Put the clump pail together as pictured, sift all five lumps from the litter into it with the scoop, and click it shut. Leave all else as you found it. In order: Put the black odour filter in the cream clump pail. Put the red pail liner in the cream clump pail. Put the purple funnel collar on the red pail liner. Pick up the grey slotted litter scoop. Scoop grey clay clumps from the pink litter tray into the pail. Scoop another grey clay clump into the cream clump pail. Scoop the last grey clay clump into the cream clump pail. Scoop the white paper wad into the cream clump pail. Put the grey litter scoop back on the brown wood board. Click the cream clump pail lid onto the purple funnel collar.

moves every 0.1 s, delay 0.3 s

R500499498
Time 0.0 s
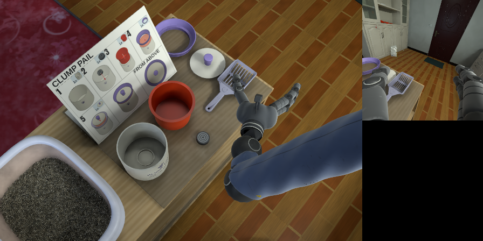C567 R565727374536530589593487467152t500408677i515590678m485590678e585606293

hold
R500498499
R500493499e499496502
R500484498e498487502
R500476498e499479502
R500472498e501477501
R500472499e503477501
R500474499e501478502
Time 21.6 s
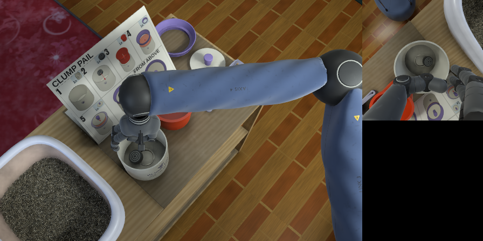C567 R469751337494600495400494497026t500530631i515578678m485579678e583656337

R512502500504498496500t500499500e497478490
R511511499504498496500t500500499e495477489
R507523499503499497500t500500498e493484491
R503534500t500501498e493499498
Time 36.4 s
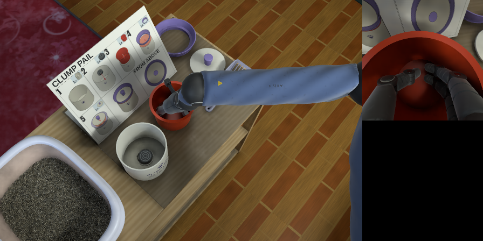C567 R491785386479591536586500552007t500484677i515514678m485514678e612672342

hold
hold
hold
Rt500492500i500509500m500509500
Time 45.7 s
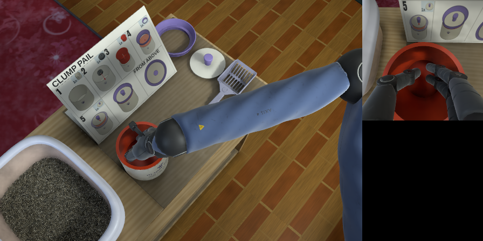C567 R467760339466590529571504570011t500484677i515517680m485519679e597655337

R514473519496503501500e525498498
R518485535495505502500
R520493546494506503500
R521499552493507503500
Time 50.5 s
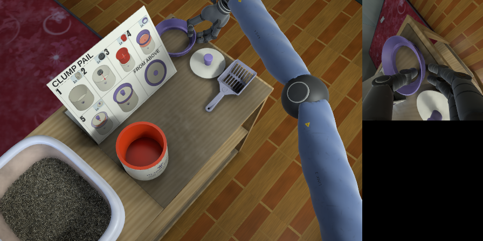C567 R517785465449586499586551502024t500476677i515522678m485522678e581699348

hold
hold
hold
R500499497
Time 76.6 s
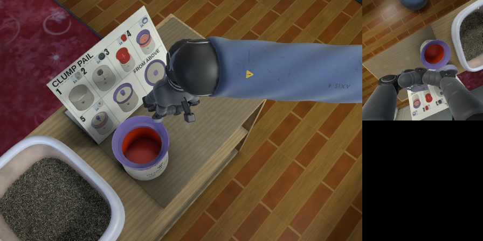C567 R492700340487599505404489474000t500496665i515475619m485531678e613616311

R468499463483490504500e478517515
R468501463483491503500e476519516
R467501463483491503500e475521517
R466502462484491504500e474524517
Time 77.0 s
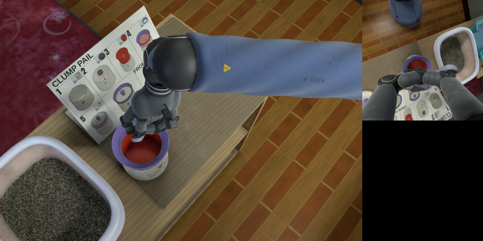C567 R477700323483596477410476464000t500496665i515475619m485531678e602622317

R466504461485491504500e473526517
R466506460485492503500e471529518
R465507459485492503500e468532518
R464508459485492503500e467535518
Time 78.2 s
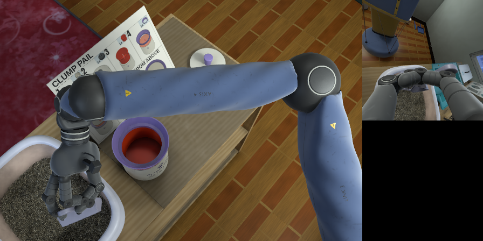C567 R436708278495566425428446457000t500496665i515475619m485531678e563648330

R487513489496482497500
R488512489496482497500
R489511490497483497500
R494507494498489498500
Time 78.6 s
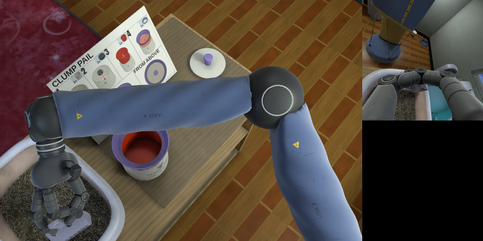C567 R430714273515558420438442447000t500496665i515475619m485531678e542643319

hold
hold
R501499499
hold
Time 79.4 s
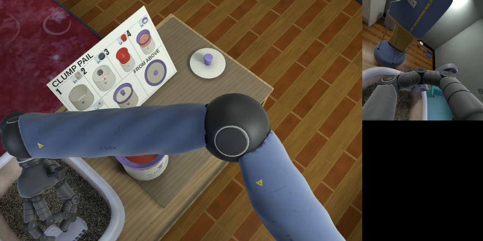C567 R427718270532554422447442438000t500496665i515475619m485531678e522636301

hold
hold
R501514497
R501529497499500499500
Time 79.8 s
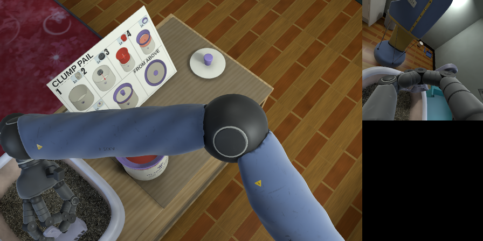C567 R427718270532554422447442438000t500496665i515475619m485531678e522636301

R501538497498500498500
R501537498
R501534497
R501530497
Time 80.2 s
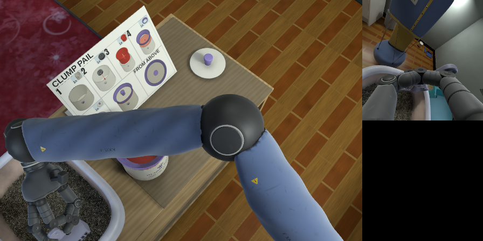C567 R427726270533553422447442439000t500496665i515475619m485531678e521639303

R501526497
R501524498501500501500
R501522498502500502500
R501520498503500503500
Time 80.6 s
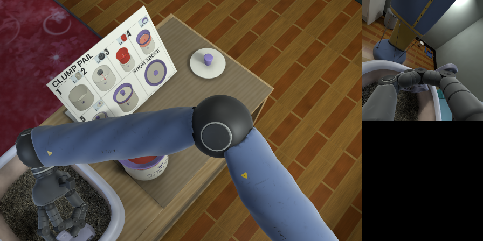C567 R428742269533552421446441439000t500496665i515475619m485531678e518650307

R501514498506501506500
R501506498510501511500
R501501498513500514500
R501501498514500515500
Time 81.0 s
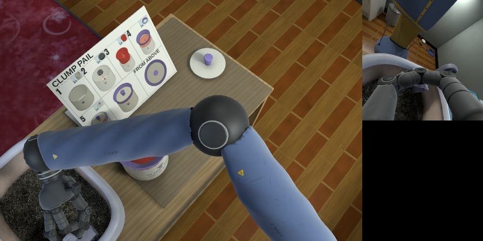C567 R428751269531556423449442437000t500496665i515475619m485531678e519653310

R499504499514501515500i500501502
R498506500513501516500
R495509502513501516500i500502504
R493510505514501515500i500503504
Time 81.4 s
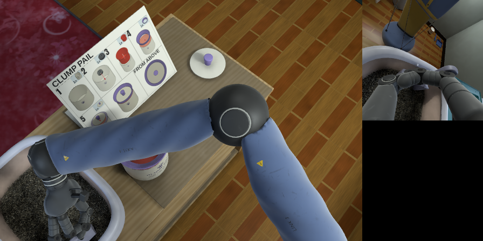C567 R428752268520572434459445428000t500496666i515474618m485531678e526648312

R491512506514501515500e515489502
R490514507514501516500
R490516508514501516500
R489516509514501516500
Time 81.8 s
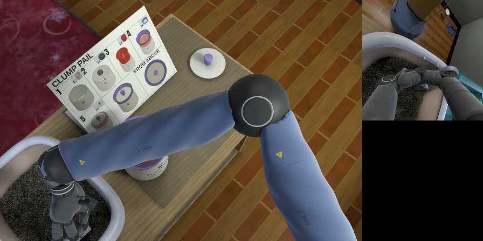C567 R426757270504585448469451418000t500496666i515475620m485532678e535644315

R490515508514501516500
R491513507513501515500
R492510506514501516500e510495502
R492507505514500516500e509494501
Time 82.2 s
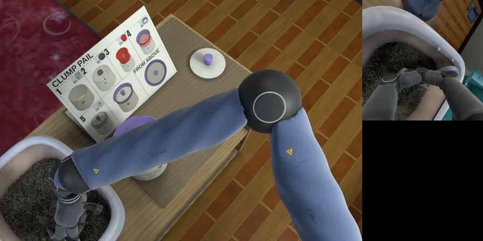C567 R421765275486592464478462410000t500497666i515476621m485532678e540641316

R492503506514500516500e509494501
R491499507514501516500e508496501
R490493508513501516500e508495500
R491487507513500515500
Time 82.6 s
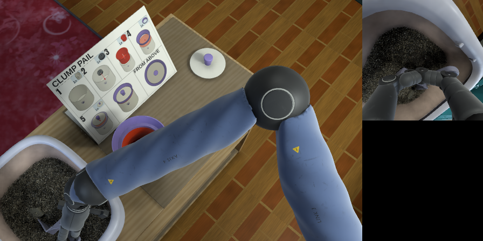C567 R417770279465592483486477404000t500496666i515476621m485532678e544639317

R495478503511500513500
R500474499509501511500
R501481498i500498497
R501493498503500503500i500497495
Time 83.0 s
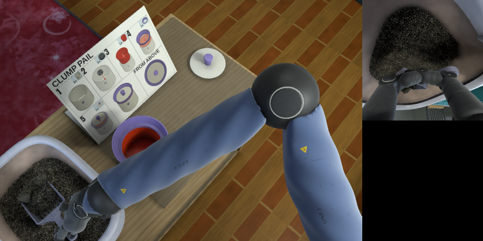C567 R413767282449586497489490401000t500497666i515476621m485532678e546636316

Ri500496494
Ri500496495
hold
Ri500499500
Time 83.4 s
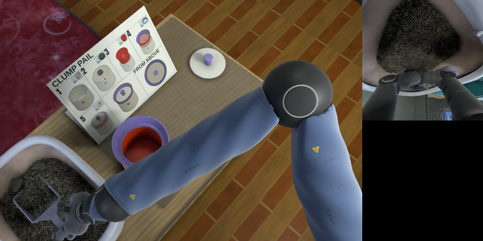C567 R413761282443582503489495401000t500496666i515474617m485532678e550633315

hold
R501498499
hold
R501498499
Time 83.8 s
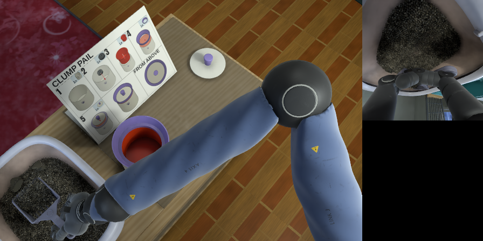C567 R413761282443582503489495401000t500495666i515472617m485531678e550633315

hold
hold
hold
hold
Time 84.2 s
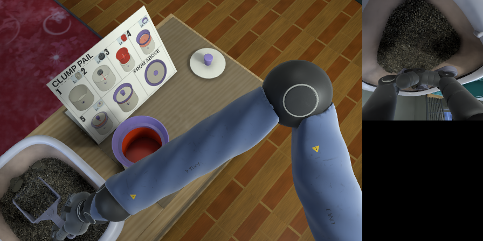C567 R413761283443582503489495401000t500496666i515472617m485531678e550633315

hold
hold
hold
hold
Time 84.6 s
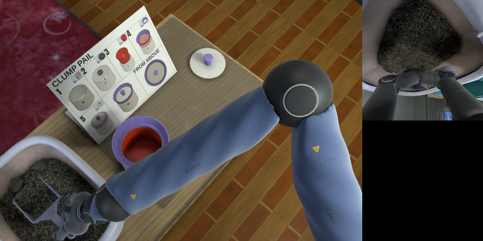C567 R413761283443582503489495401000t500496666i515472617m485531678e550633315

R492498490e489499495
R489498485e485499492
R506499506e508502505
R525499528e532505518
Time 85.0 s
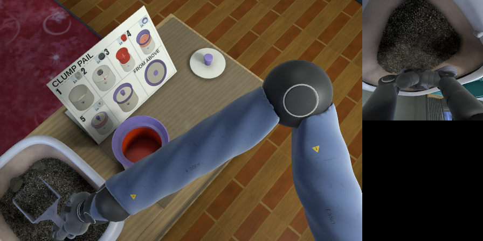C567 R412761282443582502489495401000t500495666i515473617m485531678e549632315

R505497505e505503505
R475498469e466502485
R488500485e486502495
R524499526e534504518
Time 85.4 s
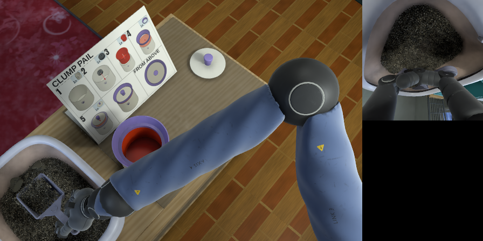C567 R416760285442582502489495401000t500496666i515473617m485531678e553632316

R516496517e520503512
R479498473i500503503e468502486
R481501478i500505505e476501490
R519500521i500506505e528504515
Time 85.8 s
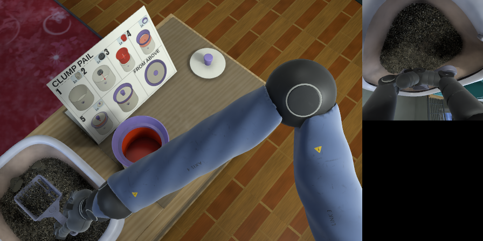C567 R416760286442582502489495401000t500496666i515472617m485531678e554632317

R521497523i500506505e527504516
R484497478i500503503e476503490
R477500472t500506497i500499500e469501486
R511501513e519503510
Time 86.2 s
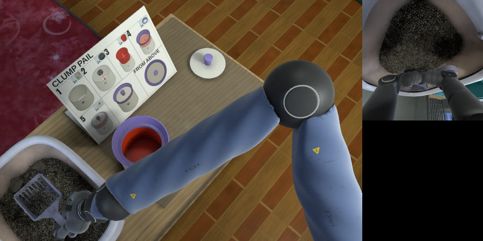C567 R417760286442582503489495401000t500496665i515478621m485531678e554632317

R524497529502500503500
R492497493504500507500e489503498
R465498467507500508500e457500481
R488499498510500509500i500497497e493503499
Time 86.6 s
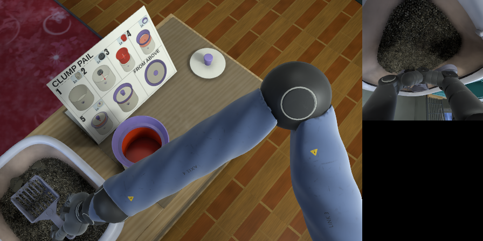C567 R416760286441581504489496401000t500496666i515477621m485531678e555632317

R519498534509500510500i500495495e534508521
R506496514506500509500i500494494
R470498470504500505500i500495494e458504482
R477501477503500502500i500498497e472502488
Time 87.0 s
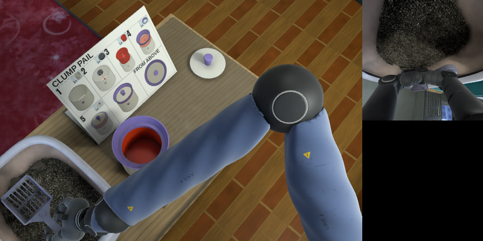C567 R410760284434574512489506401000t500496666i515476620m485531678e546632313

R518500521i500502500e529504516
R528497525498501498500e534503519
R495498479493500493500e484499491
R482500464490500488500e471496484
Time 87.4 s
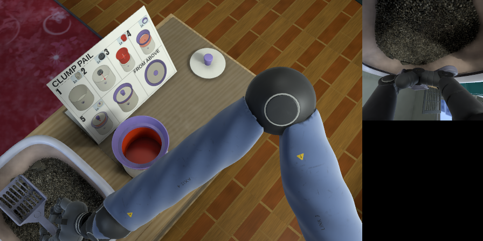C567 R409760286429569516488510401000t500496666i515472617m485531678e549633315

R511499500488500485500e513498505
R536493532488500485500e543501521
R509490506489500489500e506501504
R472491469492499492500e462500482
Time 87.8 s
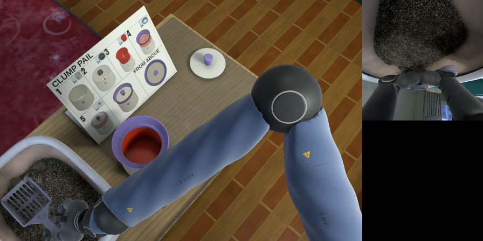C567 R410760282440579506488499401000t500496666i515474617m485531678e548631314

R487497487498499495500e485500493
R524501526503500501500e532504517
R515503513506501509500e517505512
R478507471510500513500e467505488
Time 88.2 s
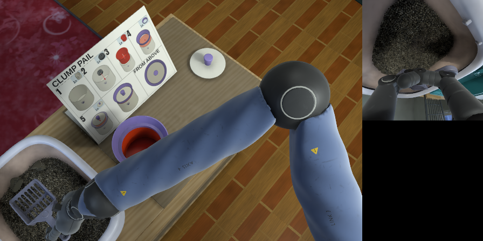C567 R409758279449586496489489401000t500496666i515474617m485531678e547631313

R477507478512500513500e473505491
R509502522512500513500e522509516
R513497523508500510500e526522528
R488497486e485522508
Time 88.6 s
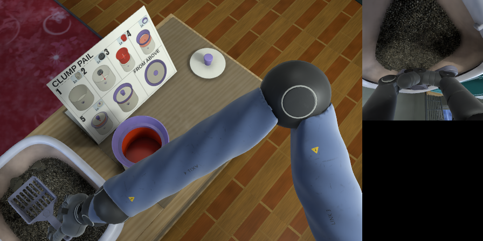C567 R409760279439579505490498401000t500496666i515474617m485531678e547631314

R482501474498500497500e475511496
R501500491494500492500e501502502
R515498506494501493500
R512498506
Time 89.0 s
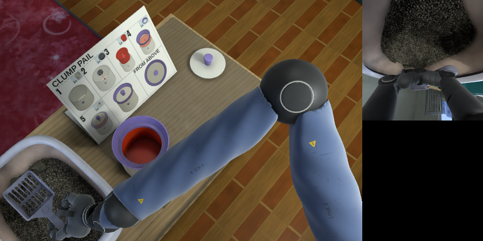C567 R408760281433573511489505401000t500496666i515474617m485531678e546637317

hold
hold
hold
hold
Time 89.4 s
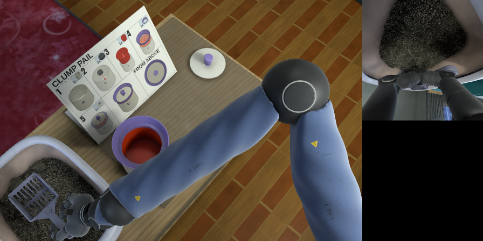C567 R412760283437578507488500401000t500496666i515474617m485531678e551637319

hold
hold
hold
hold
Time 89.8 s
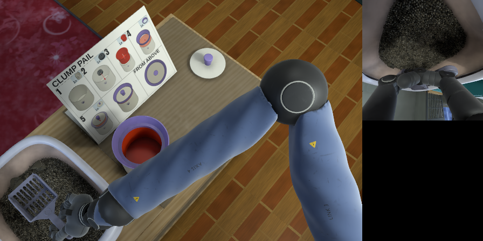C567 R412760283438578507489500401000t500496666i515474617m485531678e550637319

hold
hold
hold
hold
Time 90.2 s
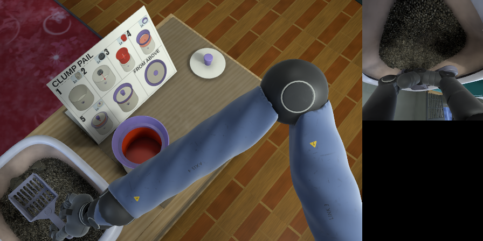C567 R412760283437578507488500401000t500496666i515474617m485531678e550637319

hold
hold
hold
hold
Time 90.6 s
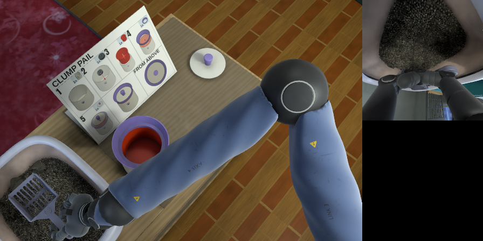C567 R412760283437578507488500401000t500496666i515474617m485531678e550637319

hold
hold
hold
hold
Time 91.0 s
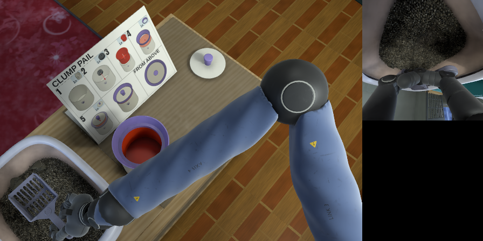C567 R412760283437578507488500401000t500496666i515474617m485531678e550637319

hold
hold
hold
hold
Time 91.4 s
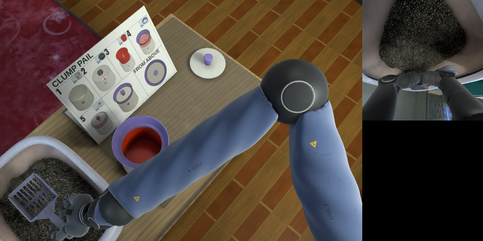C567 R412760283437578507488500401000t500496666i515474617m485531678e550637319

hold
hold
hold
hold
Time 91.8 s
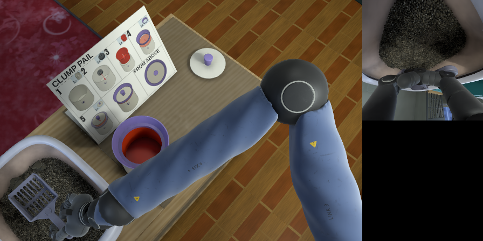C567 R412760283437578507488500401000t500496666i515474617m485531678e550637319

hold
hold
hold
hold
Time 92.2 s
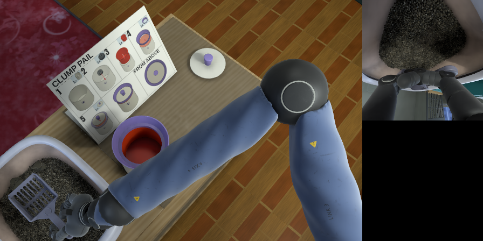C567 R412760283437578507488500401000t500496666i515474617m485531678e550637319

hold
hold
hold
hold
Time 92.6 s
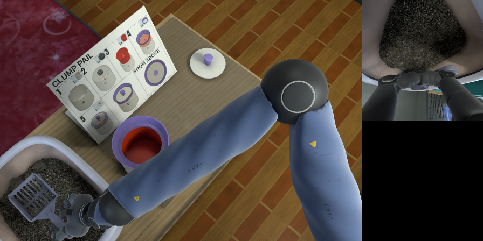C567 R412760283437578507488500401000t500496666i515474617m485531678e550637319

hold
hold
hold
hold
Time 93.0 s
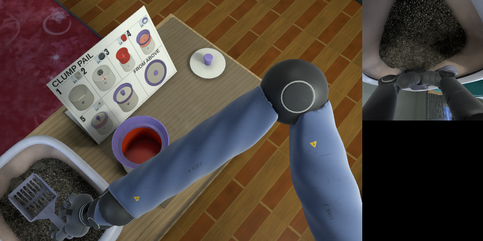C567 R412760283437578507488500401000t500496666i515474617m485531678e550637319

hold
hold
hold
hold
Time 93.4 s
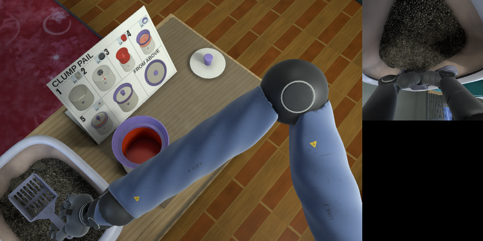C567 R412760283437578507488500401000t500496666i515474617m485531678e550637319

hold
hold
hold
hold
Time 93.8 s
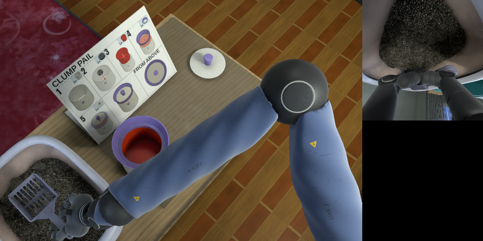C567 R412760283437578507488500401000t500496666i515474617m485531678e550637319

hold
hold
hold
hold
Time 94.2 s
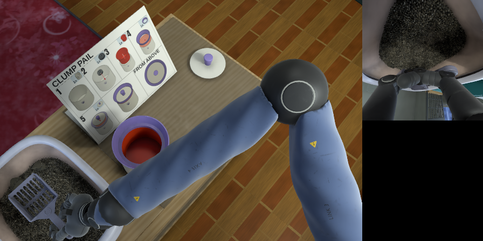C567 R412760283437578507488500401000t500496666i515474617m485531678e550637319

hold
hold
hold
hold
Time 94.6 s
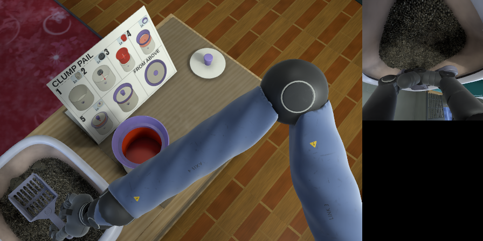C567 R412760283437578507488500401000t500496666i515474617m485531678e550637319

hold
hold
hold
hold
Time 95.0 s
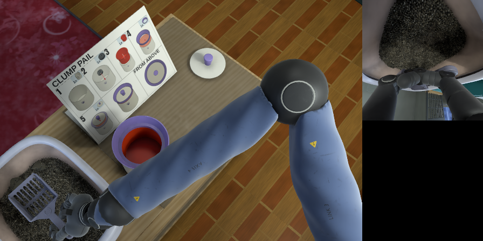C567 R412760283437578507488500401000t500496666i515474617m485531678e550637319

hold
hold
hold
hold
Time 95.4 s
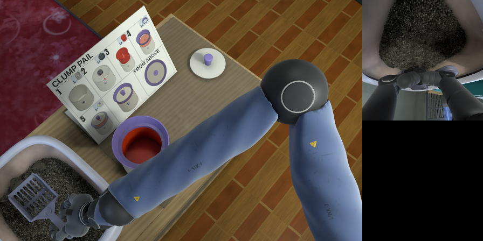C567 R412760283437578507488500401000t500496666i515474617m485531678e550637319

hold
hold
hold
hold
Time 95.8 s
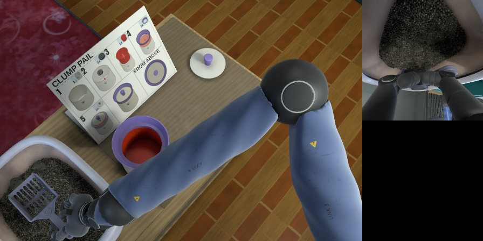C567 R412760283437578507488500401000t500496666i515474617m485531678e550637319

hold
hold
hold
hold
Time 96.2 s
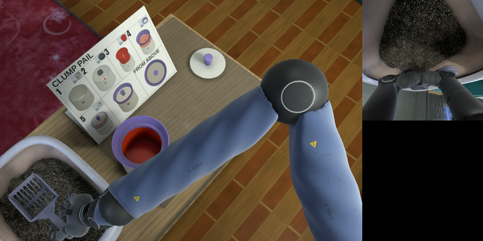C567 R412760283437578507488500401000t500496666i515474617m485531678e550637319

hold
hold
hold
hold
